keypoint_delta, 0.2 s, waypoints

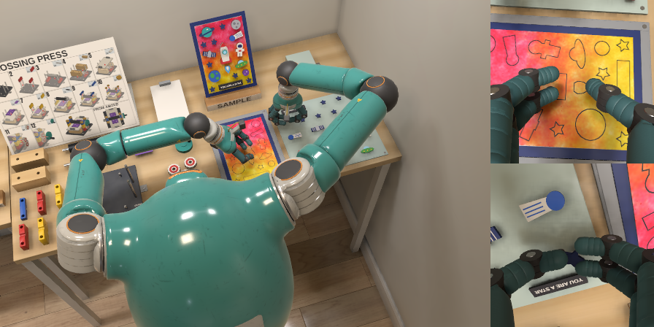R 74 1350 988, 0 100 1, -100 0 4, 6, tips 0 -13 129, 12 10 130, -12 10 130. L -51 1327 868, 56 81 17, 28 1 -96, 26, tips 0 22 145, 12 -21 146, -12 -21 147. Base. Camera 1381, -4 85 53, 100 4 0

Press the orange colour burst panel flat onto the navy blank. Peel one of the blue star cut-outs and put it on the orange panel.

R492485464494501499505501499t500502498i500498499m500498499 L487489469499501493498502502t500500500i500499500m500499500 B500500500
